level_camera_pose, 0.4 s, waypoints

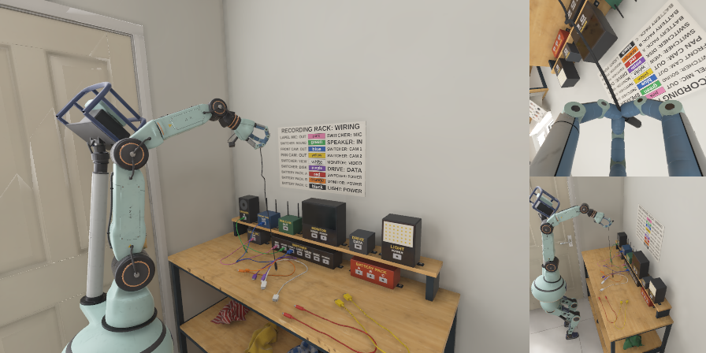R 4 30 1143, 75 54 38, 23 -75 62, 0, tips 0 -2 132, 9 7 132, -8 5 131. Base. Camera 628, -1 15 99, 100 5 0
R501508536575554538523425562000t500500500i500500500m500500500 B500500500

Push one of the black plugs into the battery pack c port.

R504489535577544546510420559000t500512490i485490487m514492488
